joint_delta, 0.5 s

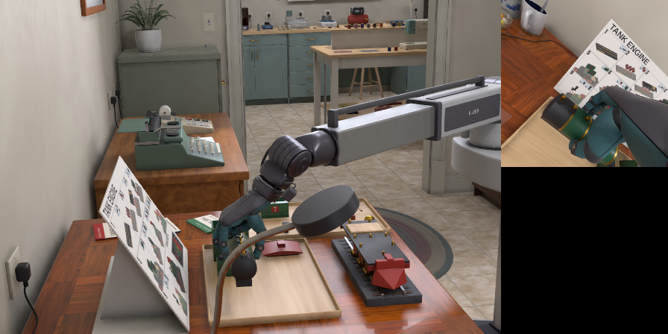R joints -28 88 328 -24 -60 41, 869 359 117, 0 -1 -100, 99 -12 0, 46, tips 15 15 122, 23 75 123, 6 75 123, -8 28 65, -17 31 57. Torso joints 586. Base. Camera 1125 1626 659, -21 -94 -26, -97 23 -3

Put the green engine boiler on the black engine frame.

R501501498501500499485t502530491i499484497m500484495r500500498l501500501 B470456500
